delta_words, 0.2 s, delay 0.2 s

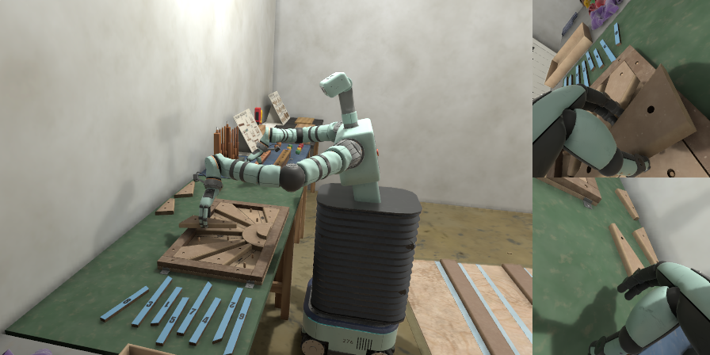R -45 573 1764, 0 100 1, -89 0 -46, 64, tips 12 1 104, 18 78 105, 3 78 105. L -191 574 1191, 0 100 0, 12 0 99, 49, tips 13 -8 104, 18 -71 105, 3 -69 105. Base. Camera 638, 1 32 95, 100 -4 0

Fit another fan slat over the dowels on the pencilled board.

R right 0 close 1t500500500i500501500m500501500 L right 18 down 20 near 34 ccw 15 close 15t502485498i500511499m500504499 B500500500
